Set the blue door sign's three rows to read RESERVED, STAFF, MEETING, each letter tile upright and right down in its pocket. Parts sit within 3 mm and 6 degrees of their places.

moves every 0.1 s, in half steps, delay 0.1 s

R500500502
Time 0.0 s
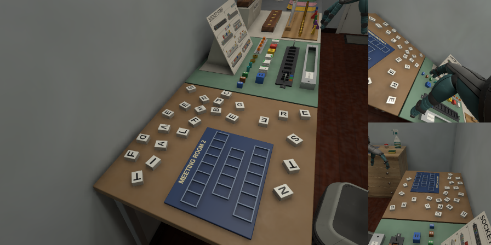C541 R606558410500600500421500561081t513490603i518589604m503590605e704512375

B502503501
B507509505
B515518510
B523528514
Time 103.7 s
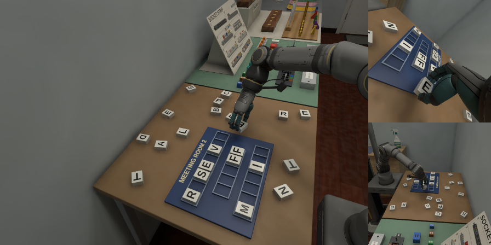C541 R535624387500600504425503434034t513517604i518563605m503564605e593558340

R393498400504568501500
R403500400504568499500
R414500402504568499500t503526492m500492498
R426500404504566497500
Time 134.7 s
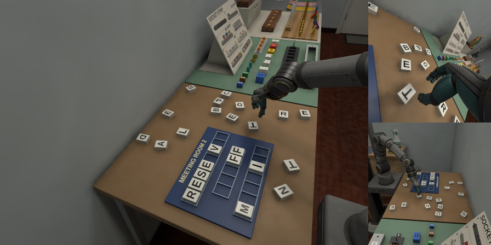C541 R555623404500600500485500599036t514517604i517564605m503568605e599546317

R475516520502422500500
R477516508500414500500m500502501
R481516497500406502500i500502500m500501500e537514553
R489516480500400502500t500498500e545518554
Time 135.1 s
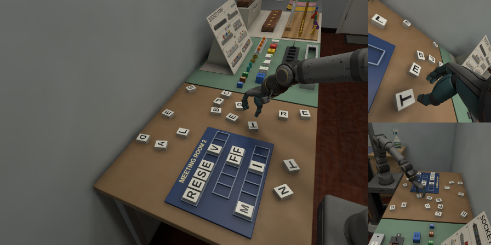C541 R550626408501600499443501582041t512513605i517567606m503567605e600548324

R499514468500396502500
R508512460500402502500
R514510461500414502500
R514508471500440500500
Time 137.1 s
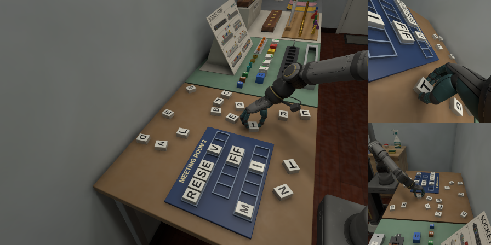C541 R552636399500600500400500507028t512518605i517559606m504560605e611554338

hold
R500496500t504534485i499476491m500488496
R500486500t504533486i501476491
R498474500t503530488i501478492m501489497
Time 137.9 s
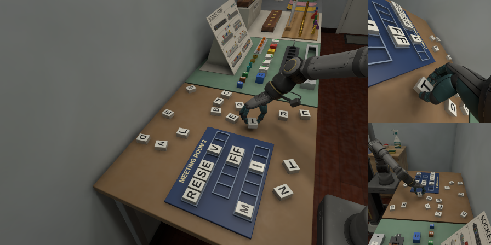C541 R550630400500600500401500510026t513520604i517558605m503559605e609553336

R386474506501570496500t501521494i499485496m500493498
R384484498501578496500t501520494
R396492484501582496500t502520494i500486496
R408496470501582496500
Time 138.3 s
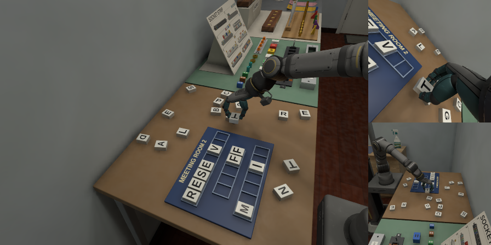C541 R533625401503600499411503546027t512519604i518558605m504559605e599551332

R425496451502582498500t502521494i499485496
R440498439502582498500t503523493i499484495m500492497
R457498422501582496500
R471498407499582496500
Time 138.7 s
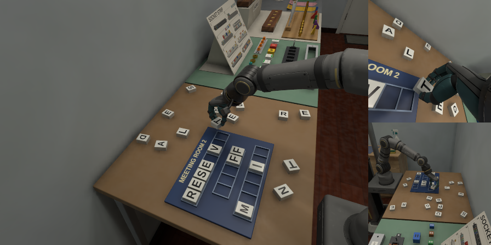C541 R518625393505600497445505583026t512519604i518558605m503559605e587551324

R487498391499582496500
R499498377497584496500
R512500360497582496500
R521502351495580497500
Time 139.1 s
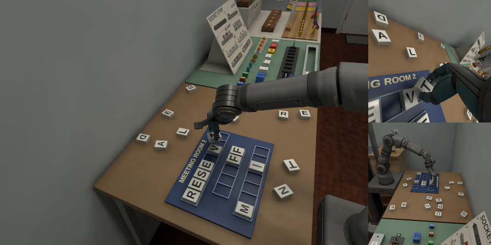C541 R515624375505600494492506599026t513519604i518558605m503559605e582550315

R526510358495570497500
R525520377495558497500
R519526414496540499500
R512528447496524499500
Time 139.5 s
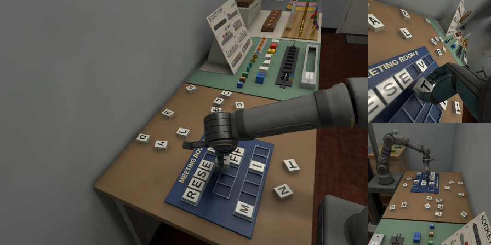C541 R518625350503600491535507593026t513519604i518558605m503559605e582550309

R506522477
R503516491
hold
hold
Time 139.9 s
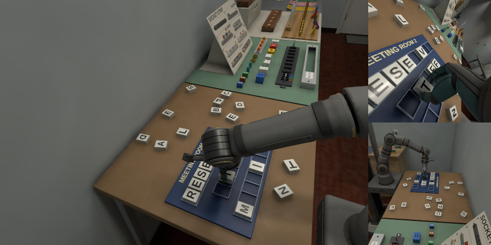C541 R520630343502599490545508589026t513519604i518558605m503559605e580550308

hold
hold
R500508502
R501514504
R501514508
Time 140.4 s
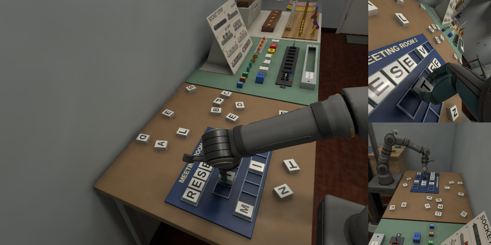C541 R520630343502599489545509589026t513519604i518558605m503559605e580550308

R500508510500502500500
R499504506506502501500
R498504500514502502500t503524492i499484495
R501508496517500503500t503525492
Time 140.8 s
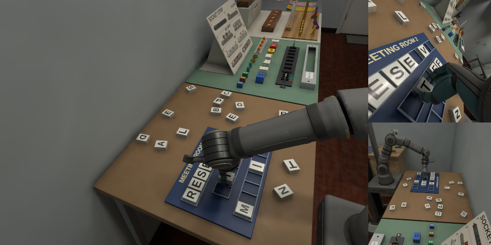C541 R520632344502599490545508589026t512519604i518558605m503559605e579551309

R501512494515500504500i499483495
R501514496511500502500m501492498
R500514498
hold
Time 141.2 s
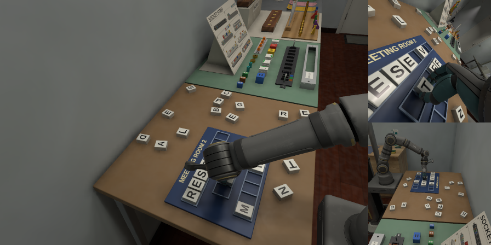C541 R520634344500600499546500589026t512519604i517558605m503559605e579550307

Rt502519495i500487497m500494499
R500508500t500507499i500496499m500498500
R500506500t500499500i500501500m500501500
R500504500t500499500i500501500
R500500500t500499500i500502500m500502500
Rt500498500i500502500m500503501
Rt500496500i500505500m500506501
Rm500506501
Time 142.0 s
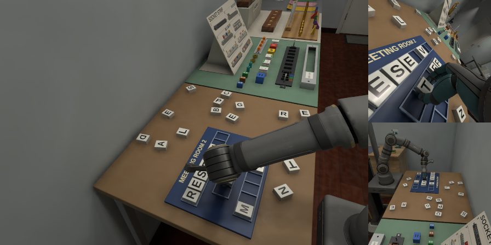C541 R520634343500600500546499589031t512517605i517561606m504561605e579551307

Rt500498500i500502500m500502500
hold
R500496500t500498500i500502500m500501500
R500486500i500503500m500502500
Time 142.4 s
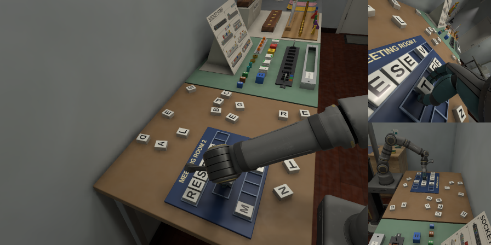C541 R520634343500600500546500589038t512514605i517564606m504565605e579551307

R502474500
R512462498500506500500t501495500i500506500m500505500
R527458494500516500500m500505500
R562468482500538500500i500503500
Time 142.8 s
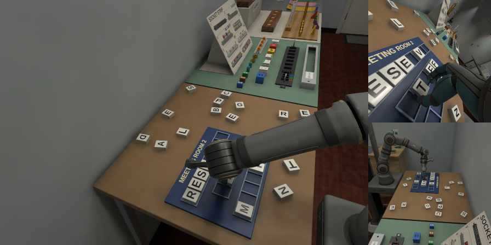C541 R521629343500600500547500588046t513510605i517569606m504569605e581550307

R597484472500558500500t500498500
R624500462498574500500
R631510461498580500500
R622518464500574498500
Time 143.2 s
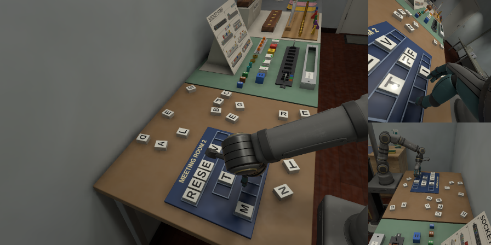C541 R538626338499600500575501567051t513508605i517571606m504571605e589547306

R602520470500562498500
R570516479500542498500
R541510489500526498500
hold
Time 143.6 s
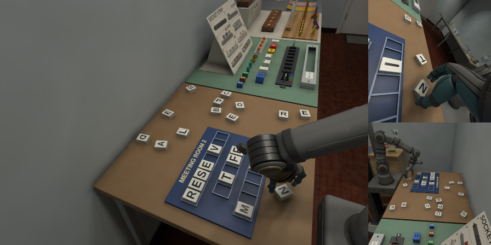C541 R555629332499600500593501537051t513507605i517571606m504571605e598545305

hold
hold
hold
R500512502
R500524502
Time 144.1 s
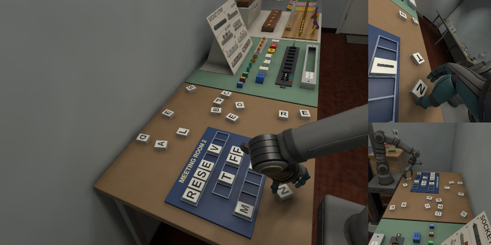C541 R556630332500600500594500534051t513507605i517571606m504571605e599545305

R500530502
R500526502t500503500i500498500m500497500
R500518500t500508500i500493500m500492500
Rt500512500i500489500m500488500
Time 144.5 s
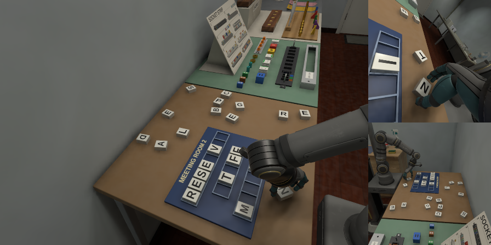C541 R556634332500600500594500534050t513508605i517571606m504571605e596545306

Rt500503500i500499500m500499500
R500500502t501514498i500492499m500496499
Rt502527492i500484496m500492497
Rt503535487i500477493m500487496
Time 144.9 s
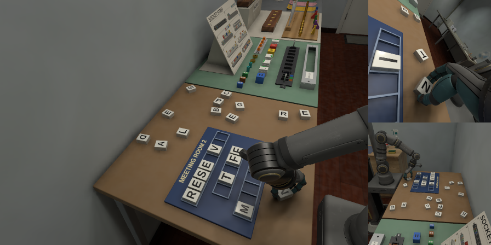C541 R556635332500600500594500534037t513515605i517565606m504565605e596545306

Rt503533488
Rt503534487i499475492m500484496
Rt503533487m500485496
R500498500t503531489i499478494m500487496
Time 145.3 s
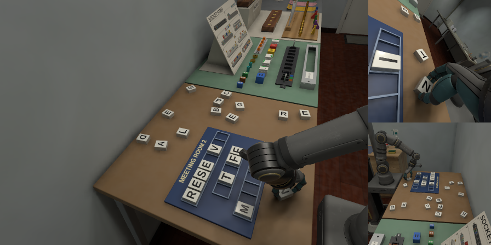C541 R556636332500600500594500534034t513517605i518563605m503564605e596545306

R500488500t503528491i499481495m500488497
R499474504t502526492i499483496m501489497
R501462516498494500500t502524493i499484496m501490497
R500456536498482500500t502522493i499485496
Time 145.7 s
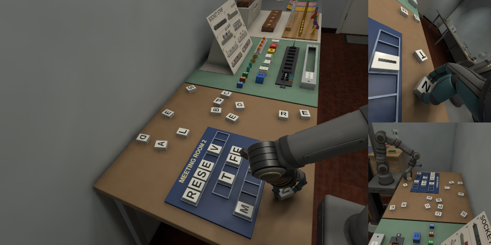C541 R556634332500600500594500534034t513517605i518563605m503563605e597545305

R500460577498458500500t501522494i499485497m500491498
R498468618498434500500i500486497
R492480641496416501500t502525493i500484496m500490497
R486490644496406501500t502526492i500483496
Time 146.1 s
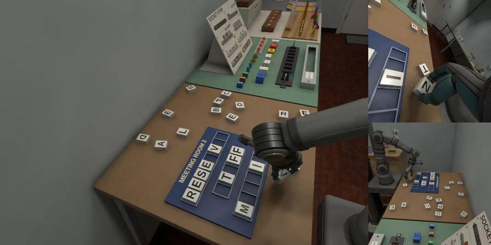C541 R556627344500600499585501553034t513516604i517563605m504563605e602545306

R478496629498402498500
R471500612498400498500
R467500588498400498500
R466500568498400498500
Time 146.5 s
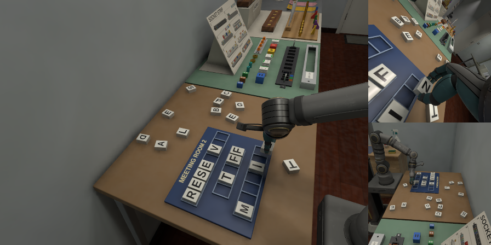C541 R553625367502600496541503591034t513516604i518563605m504563605e604544307

R466498544500402498500
R467500521500402498500
R473500496500402498500
R480500477500402498500
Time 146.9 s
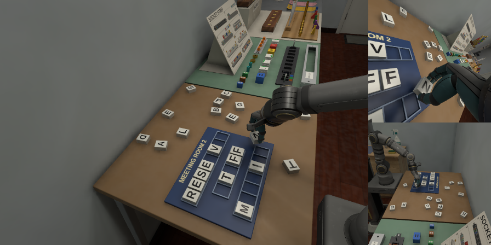C541 R548625376507600496482505598034t513516604i518563605m504563605e607544307

R491498457500402498500
R499500441499404496500
R508504434499416496500
R512512437502430498500
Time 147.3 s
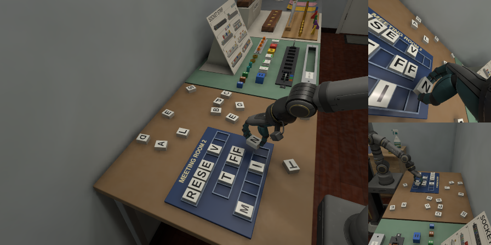C541 R545625370509600501430506571034t513516604i518563605m504563605e616545306

R513518455500452498500
R508522472500472498500
R502520489
R500514498
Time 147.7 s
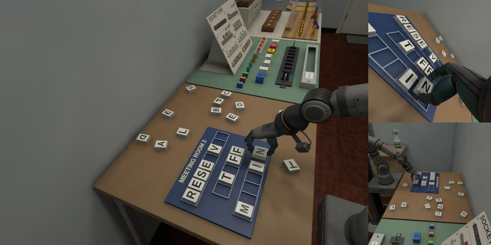C541 R547628361509599504410507543034t513516604i518563605m504563605e626547308

R500508500
hold
hold
hold
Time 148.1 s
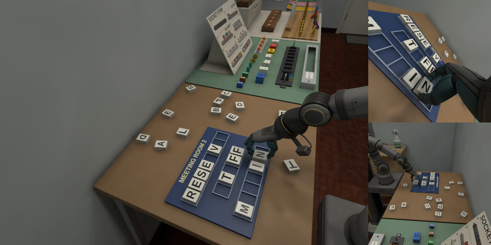C541 R548630360510599504410507542034t513516604i518563605m504563605e625547309

R499506504502500500500
R499512504504500497500
R494512503
R492508499502500500500
R494506499497500507500
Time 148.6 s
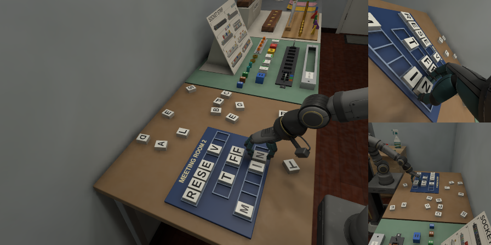C541 R547632361511599506410507542034t513516604i518563605m504563605e623547309

R500506500494500513500
R505508503493500517500
R505514505492500515500t503528492
R505516503
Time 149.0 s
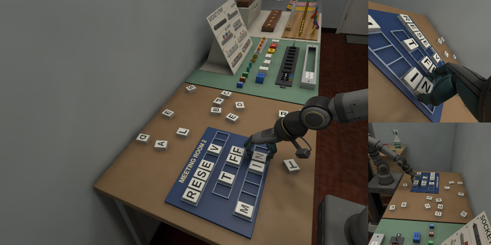C541 R547632360505600504409503542034t513515604i518562605m504562605e626547310

R502514502
R500510502
Rt502521495i499487497m500493498
Rt500507499i500496500m500497500
